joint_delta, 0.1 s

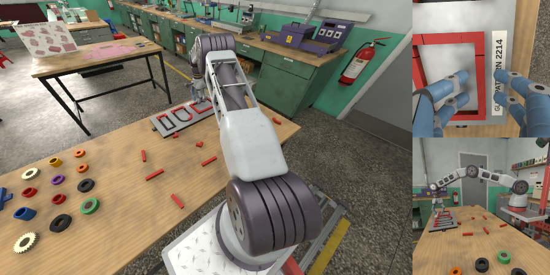R joints 24 66 50 -1 64 -24, 970 -309 40, -1 -2 -100, 100 1 -1, 34, tips 18 -25 146, 18 25 146, -18 26 146, -18 -26 146. Torso joints 423. Base. Head -36 47. Camera 270 143 574, 55 -40 -74, -59 -81 0

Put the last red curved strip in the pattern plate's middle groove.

R501488502500511496501t500499500i500500500m500501500r500500500 B500500500 E501500
